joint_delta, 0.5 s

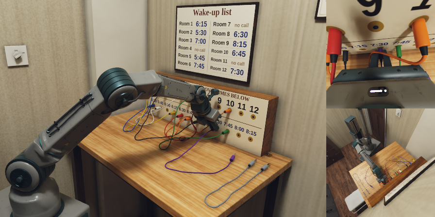R joints 64 43 48 79 -38 33 8, 667 -387 67, 60 -20 -77, -32 -95 0, 13. Torso joints 305. Camera -377 -720 497, 83 47 -31, 50 -87 2

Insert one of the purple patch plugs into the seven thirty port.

R486512494483494490499487
